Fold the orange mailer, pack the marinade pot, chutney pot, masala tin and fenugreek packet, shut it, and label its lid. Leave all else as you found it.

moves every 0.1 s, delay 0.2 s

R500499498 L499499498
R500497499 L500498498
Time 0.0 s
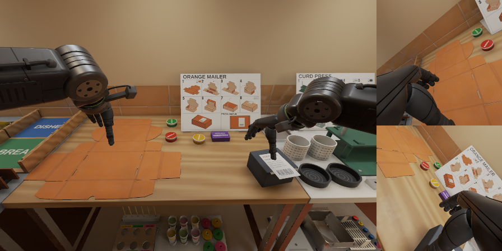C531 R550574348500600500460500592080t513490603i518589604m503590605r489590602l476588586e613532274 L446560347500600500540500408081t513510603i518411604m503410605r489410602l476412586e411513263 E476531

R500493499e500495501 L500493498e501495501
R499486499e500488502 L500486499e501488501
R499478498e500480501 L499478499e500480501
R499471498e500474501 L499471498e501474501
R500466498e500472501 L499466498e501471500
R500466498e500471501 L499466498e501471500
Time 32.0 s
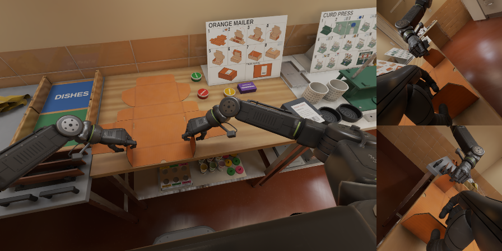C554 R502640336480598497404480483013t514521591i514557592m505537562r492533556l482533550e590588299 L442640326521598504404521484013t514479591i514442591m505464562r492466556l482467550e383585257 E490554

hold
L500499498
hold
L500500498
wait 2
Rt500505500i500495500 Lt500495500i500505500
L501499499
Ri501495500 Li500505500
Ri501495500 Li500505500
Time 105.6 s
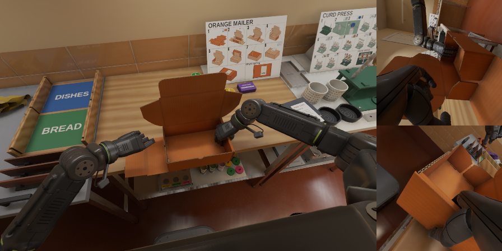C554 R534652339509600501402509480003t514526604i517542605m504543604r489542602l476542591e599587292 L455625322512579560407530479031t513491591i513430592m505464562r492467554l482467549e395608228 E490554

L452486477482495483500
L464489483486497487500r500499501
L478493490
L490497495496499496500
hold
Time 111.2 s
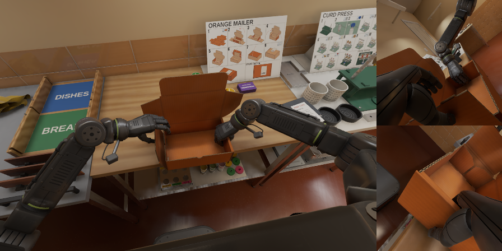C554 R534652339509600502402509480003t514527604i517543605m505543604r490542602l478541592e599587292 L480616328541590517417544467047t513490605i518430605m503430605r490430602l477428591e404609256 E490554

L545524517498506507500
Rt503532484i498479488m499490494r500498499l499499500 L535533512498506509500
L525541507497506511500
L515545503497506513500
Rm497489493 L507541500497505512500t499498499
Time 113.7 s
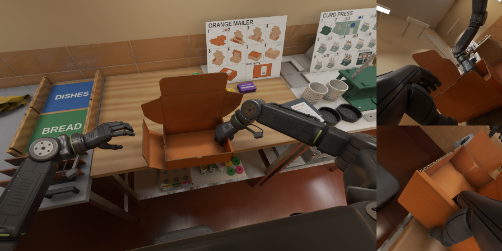C554 R534652339509600502402509480003t515527604i518542605m501542604r489542603l477540592e599587292 L445621325559574532433567467060t513497604i518424605m503424605r489424602l477423591e396609233 E490554

L503538508501501496500
L512547510502502495500
L522545511502503496500
L536534509502504497500
L545524508501505498500
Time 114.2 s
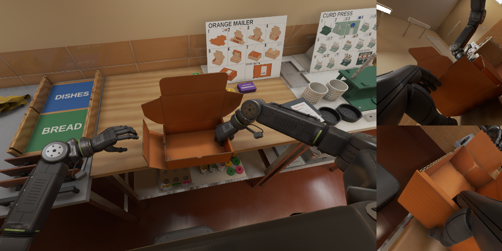C554 R534652339509600502402509480003t515527604i518542605m502543604r489542603l477540591e599587292 L448632328563571532436570469060t513497604i518424605m503424605r489424602l477423591e404614236 E490554

Rt501532484m502493496l499500500 L548511506501507498500
L547502507501509499500
L544494508500512501500
L540489510499513505500
L537490509497513510500
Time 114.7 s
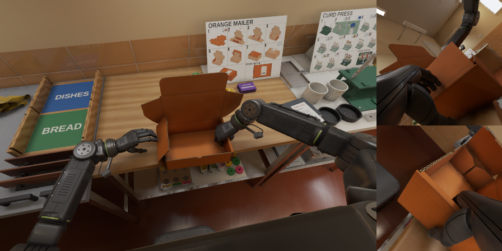C554 R534652339509600502402509480003t514527604i518542605m503543604r489542603l476541591e599587292 L465638331568569526435572477061t513497604i517424605m503424605r489424602l477423591e413618243 E490554

L533493507496512515500t500501500i500499500m500499500r500499500l500499500
L529499504495510519500
L525505501495509522500
L520512496496507522500m500499500e495488523
L515518493497506522500t500496500i500503500m500503500r500503500l500502501
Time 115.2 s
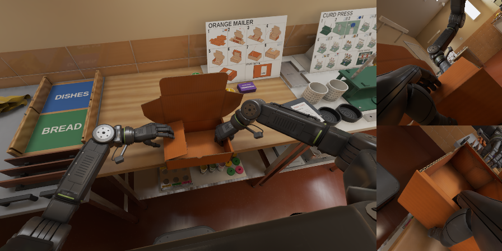C554 R534652339509600502402509480003t514527604i518543605m503543604r489542603l476541591e599587292 L478636333557582512420558484062t513498604i517423605m503423605r489423602l477422590e414615256 E490554

L509518493497504520500t500494500m500502500r500506500l500506501
L504515495497502517500t500491500i500504500m500502500
Rt500532485m501492496r502494497l501499500 L501511497498501516500t500491500i500505500m500503500r500504500l500504500
L500509498498501515500t501492500i500505500m500504500r500504500l500503500
L500508498498500514500t501493500i500506500m500505500r500501500l500503500
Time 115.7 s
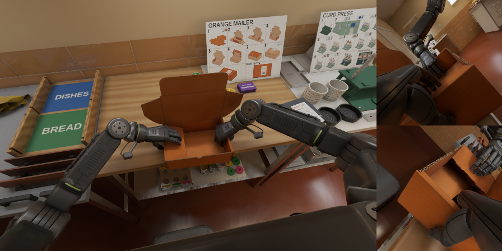C554 R534652339509600502402509480003t514527604i518542605m503543604r489542603l476541592e599587292 L481642331534594506407535487054t512493604i517427605m503425605r489429602l477428592e412611261 E490554

Ri498478488r500495498 L500507499498500512500t501493500i501505500m500504500r500501500l500503500
L499507499499500511500t501493500i501505500m500504500r500501500l500503500
L499506499499500511500t501493500l500503500
Ri498478487r502494497 L499506499499500511500t501493500i500504500m500503500l500503500
L499506499498500511500t501493499i500505500m500503500r500501500l500503500
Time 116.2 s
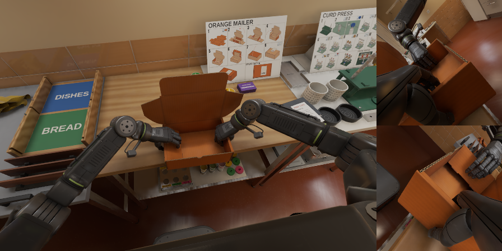C554 R534652339509600502402509480003t514527604i517542605m503543604r488542603l477541592e599587292 L480645331518598504403519487043t513487604i518432605m503431605r489431602l477433592e412610265 E490554

L499506499498500510500t501492499i500506500m500504500
L499506499498500509500t501491499i500506500m500504500r500501500l500502500
L499506499499500509500t501490499i500506500r500502500l500502500
Rr501495498l500499500 L499506499499500509500t501488498i500506499m500503499l500503500e500493509
L499506499499500509500t501487497i500506499m500504499r500502500l500503500e498491511
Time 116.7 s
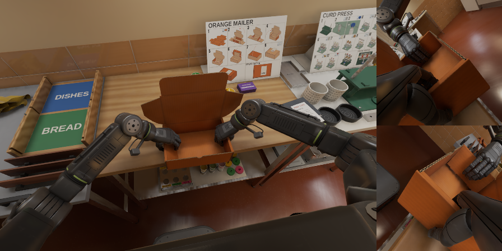C554 R534652339509600502402509480003t514527604i517542605m503543604r490542603l477541592e599587292 L479647331505600502401505486033t513482604i518438605m503436605r489432602l477437592e413608268 E490554

L498506499499500508500t501486497i500506499m500504499r500502500l500503500e497490511
L498505498499500504500t501486497i500506499m500503500r500502500
L497503498500500500500t501486497i499506499m500503500r500502500l500502500
L497503498500501497500t501485496i499508499m500503500r500503500l500502500
L496503498500501495500t502484495i500509498m500504499l500502500
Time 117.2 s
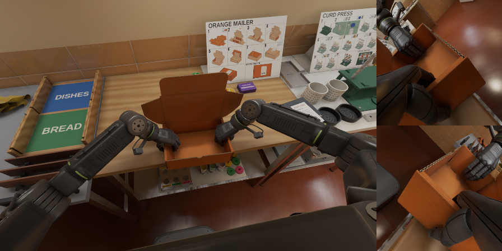C554 R534652339509600502402509480003t514527604i518542605m503543604r490542603l476540592e599587292 L478648331496600501401496486024t513477603i518441604m503440604r490435602l477441592e411605271 E490554

L496503498500500493500i500511498m501505499r500503499
L495502498501500491500t502483495i500512497m501506498r500503499
L495501498501500489500
L495500498502500488500t502482494i500514496m500507498r500502500l500501500
L496500498502500487500t503482494i499515496m500508498
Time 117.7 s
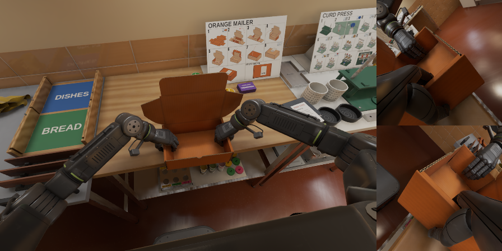C554 R534652339509600502402509480003t514527604i518542605m503543604r490542603l476540592e599587292 L477648330505600502401505487021t513474603i518441605m504440605r490440601l477443592e409606268 E490554

L496499498502500487500t503481493i499516495m500509497r500502500l500502500
L496498498502500487500t503480493i499517495m500510497r500503500
L496498498502500487500t503480493i500518495m500510497r500503500
L496497499502500487500t503479492m500509497r500503500l501503500
L497497499502500487500t503478491i500516495m501509497r500503500
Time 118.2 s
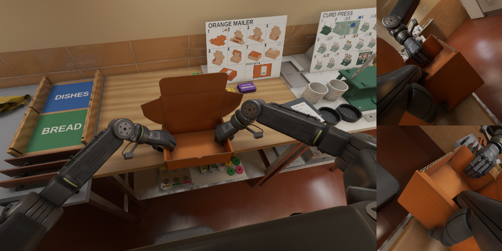C554 R534652339509600502402509480003t514527604i518542605m503543604r490542603l476540592e599587292 L476648330521598504403521487014t513471602i517445605m503444604r490443602l476444592e408608263 E490554

Lt504477490i500516494m501508497r500503500l501503499
L498497499t504476489i500516494m500508497r500503499l500504499
Lt504474487r500503499l500503500
Lt504473487
hold
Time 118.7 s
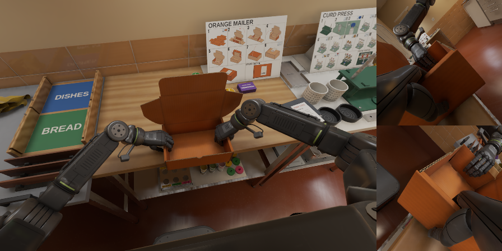C554 R534652339509600502402509480003t514527604i518542605m503543604r490542603l476540592e599587292 L476648330530595505405530488008t513470603i519450604m503449604r490447601l477446591e408609261 E490554

Ll500503500
hold
L499498499t503480491i498510496m501504498
L500500499499498503500t501493498i499504499m500501500l500501500
L500502499499498509500t500501500i501500500m500499500r500499500l500499500
L501504500498498515500t500501500i501499500r500498500l500498500
L501506500498499518500t500502500i501498500m500498500r500497500l500497500
L502506500497499519500t500502500i500498500m500498500r500497500l500497500
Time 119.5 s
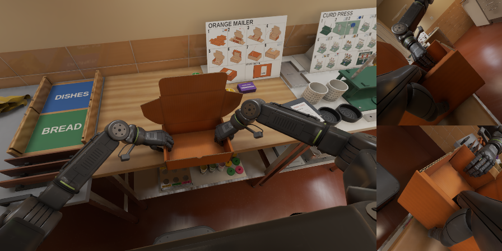C554 R534652339509600502402509480003t514527604i518542605m503543604r490542603l476540592e599587292 L476648330525597505404525487011t513471603i519448605m503448604r489447601l477445592e408608263 E490554

L502506500497500519500t500503500i500497500m500497500l500497500
L501504500498500514500r500499500
Rt500531485l501498499 Lt500504500
L500500499t500504501i499499500m500499501r500499501
Lt500500501i499501500m500500501r500500501l500503500
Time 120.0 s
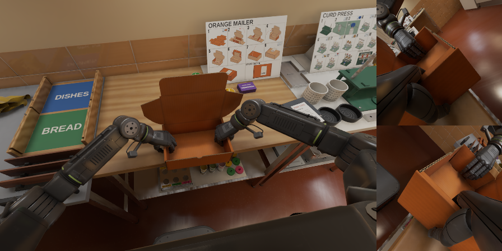C554 R534652339509600502402509480003t514527604i518542605m503543604r490542603l476540592e599587292 L476650330502600501401502487018t513475603i519444605m503444604r489444601l477441592e410606268 E490554

Lt500498501i499503500m500503501r500503501l500505500
Lt500496500m500504500l500505500
Lt500496500i500504500m500505500r500504500l500505500
Lt500496500i500504500m500505500r500505500l500505500
Li500499500m500499500r500505500l500505500
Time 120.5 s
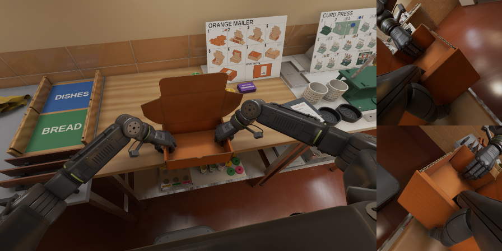C554 R534652339509600502402509480003t514527604i518542605m503543604r490542603l476540592e599587292 L476650330500600501401500487016t513474604i518446605m503446605r489446602l477445592e410606269 E490554

Lt499497500r501500500l500505500
Lt500495498i500504499m501504499r500502499l500502500
Lt502482493i499512497m501508498r500504499l500502499
Lt504471485i499517494m501511496r500505498l500503499
Lt504469484i499517493r501505498
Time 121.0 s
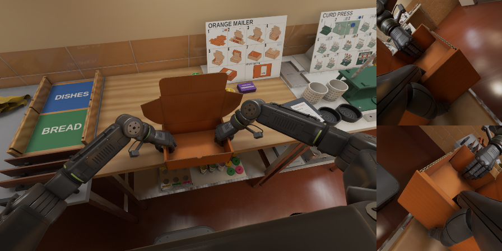C554 R534652339509600502402509480003t514527604i518542605m503543604r490542603l476540592e599587292 L476650330500600501401500487011t513471604i518448605m503448605r489448602l477450592e410606269 E490554

Lr501504499
Lm500508497l501503499
hold
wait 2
L499504499501500496500t503477489i499511496m500506497r500503499l500502500
L499509499501499491500t502481492i500509497m500505498l500501500
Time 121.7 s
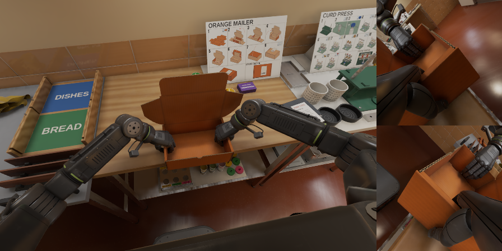C554 R534652339509600502402509480003t514526604i518542605m503542604r490542603l476540592e599587292 L476650330500600501401500487004t513468603i517452604m504451605r490451602l477452591e410606268 E490554

L498514499502499487500t501484493i500507497m499504498r500502499
L497518499502499485500t501486495i500506498m499503499l501502500
L497518499t501487495m500503499r500501500l500501500
L497516499501500493500t501487495i500504498
Lt501486495i500502499m500501499l500501500
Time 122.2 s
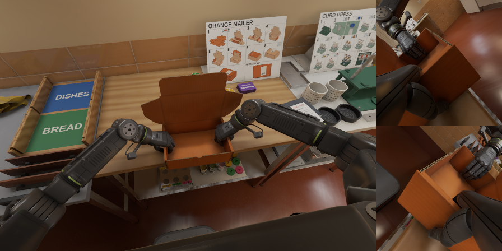C554 R533652340509600502402509480003t514526604i517542605m503542604r490541603l476540592e598587293 L476652331513599504402514487005t513471604i517454604m503453604r490452601l477452592e409608266 E490554

Lt501486496
Lt501487496
L496515498
hold
Li500501500
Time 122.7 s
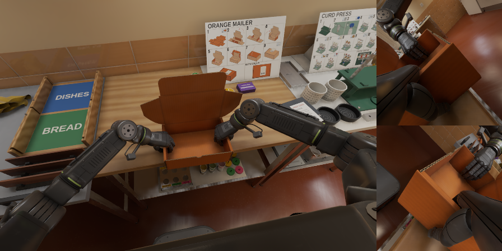C554 R533652340509600502402509480003t514526604i517542605m503542604r490542603l476540592e598587294 L476652332514599505402514487006t513472604i518454603m503454603r490452602l476453592e409608266 E490554

hold
Lt501487496m500500501
Rt500529487m501494497l500499499 L496514498t501486495i500502499r500501500
R503501499499502501500t500527489i498480488 L496509498498500499500t502479492i499506498m500502499l501501500
R504498499498504507500t499525490i498481489m500495497r500496498 L497503498498500501500t502478492r500502499
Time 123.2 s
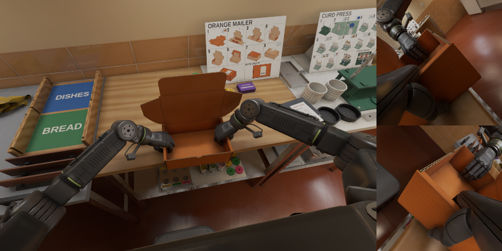C554 R533652340509600502402509480003t514526604i517542605m504542604r490542603l476540592e598587293 L476652332514599505402514487006t513472604i518454604m503453604r490453602l476453592e409608266 E490554

R506495499497505512500t499523491i498482490m500495498 L498496498497500504500
R506492500497505515500i498483491m500496498 L497491499498499505500t502479492
R495492507498504512500t499523492e500500500 L487490506498499504500i500508497m501504498
R479494516t499522492 L473491514499498502500t502482492i500509496
R465497524500501503500i498484492l501497499 L459494521t502481492i500512495m501508497l501504499
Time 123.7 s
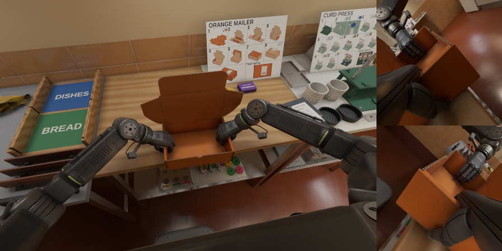C554 R534650339495600498401495485004t513525605i518542605m504542604r489542603l476542592e601587289 L476650330507600502401508487005t513469604i517452605m503451605r489451602l476451593e409606267 E490554

R456498530500500501500m500497498l502497499 L451498526
R453499532 L448499528500498499500
R453499532 L448500528
R453499531501500500500t500521492m500496498r502494498 L448499528501498500500
R453499531 L448499527501498500500e494481516
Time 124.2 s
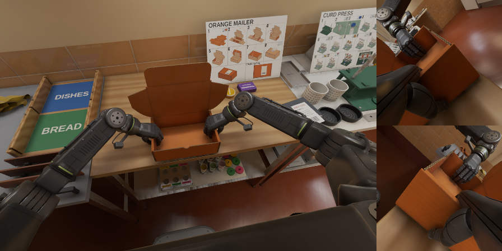C554 R519649349492600497402492484004t513526605i518542605m504543604r488543604l476543592e588591299 L461649340507600501401507486004t513469604i518452605m504452605r489451602l476452593e407602270 E490554

R453499531501499500500 L448499528e495478519
R453500531 L448499528501497500500e497477522
R454500530 L449500527e502478524
R457501528501500500500 L453501525e506477525
R469504521 L464504518e508482522
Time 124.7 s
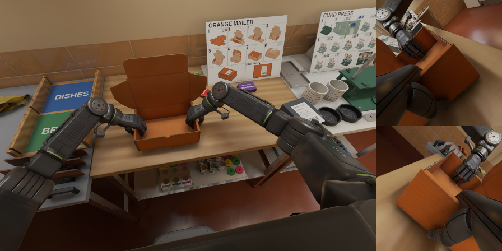C554 R500649361492600497402492482004t513526605i518542605m503543604r489543604l476543592e566591309 L442649351507600502402507484004t513469604i518452605m504452605r489451602l476452593e406595277 E490554

R483508511 L478508510
R494508504 L489507503
hold
hold
hold
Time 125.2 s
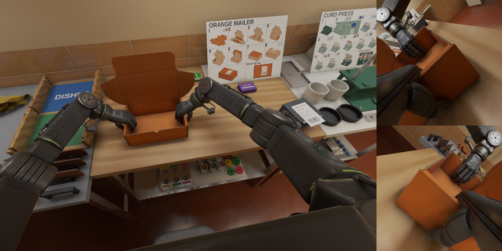C554 R492651366493600498402492482004t513526605i518542605m503543604r489542604l476543592e553589312 L434651356507600503402507483004t513469604i518452605m504452605r489452602l476452593e408591282 E490554

hold
L497501499499499500500
hold
L497501498
Rt501517495i499487494m500497499r501495498 L497501498t501484494i499509496m500506497
Rt500506499i499495498m500499500r500498499l501499500 Lt500494498i499504499m500502499r500501500l501501500
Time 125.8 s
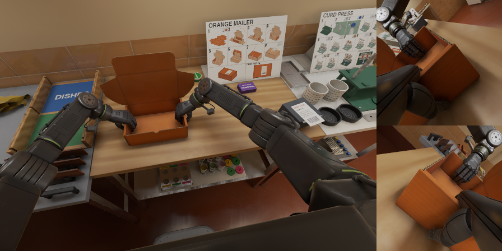C554 R492651367493600498402492482004t513526605i518542605m503543604r489542604l476543592e552589313 L434651356506600503402507483004t513469604i518452605m504452605r489452602l476452593e408591282 E490554

Rt500499500i501500500m500501500r500501500l500501500 Lt500501500i500499500m500499500r500499500l500499500
Ri501501500l500502500 L497500498t500501500m500499500r500499500l500499500
Rt500498499i501501499m500502499r500501500l500502500 Lt500502500i501499500m500499500r500498500l500498500
Rt500498499i500501499m500502499r500502500l500502500 Lt500502500i500498500m500498500r500498500l500498500
Rt500495500i500505500m500506500r500505499l500505499 Lt500505500i500495500m500495500r500495500l500494499
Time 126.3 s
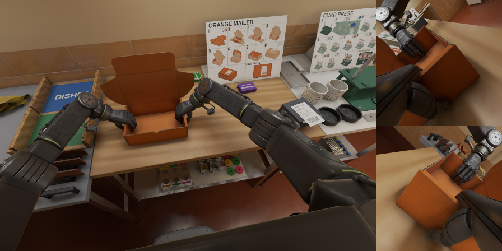C554 R492651367493600498402492482008t513524605i517545606m503545605r489545604l476545593e553589313 L434651356506600503402506483008t513471604i518450605m504450605r489450602l476450593e408591282 E490554

Rt500494500i500514499m500511500r501513498l500514499 Lt500507500i500492500m500493500r500493500l501493499
Rt500497500i500513500m500510501r501512498l500514499 Li500494500
Rt500501500i500507500l500509500 Li499497500l500495500
hold
hold
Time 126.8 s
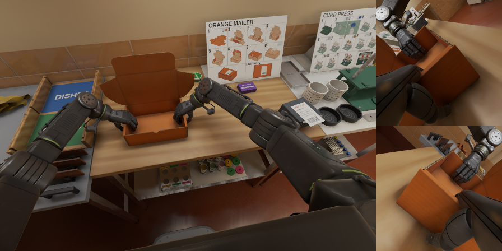C554 R492651367493600499402493482026t513519604i518558605m503557605r490557602l477559592e553589313 L434651356506600502402506483023t513478604i518442605m504443605r489443602l477442592e407590282 E490554

R501499499l500499500
Rr500499500 L498500499
R501496499499500501500 L498497498
R501478497499501504500 L498479497501499496500
R502456495498502507500 L499456495502498493500e475489488
R504439493498504509500 L499437491502496491500e464483483
R507433493498505510500t500497500i500502500m500503500r500503500l500503500 L498429486502494490500e458476479
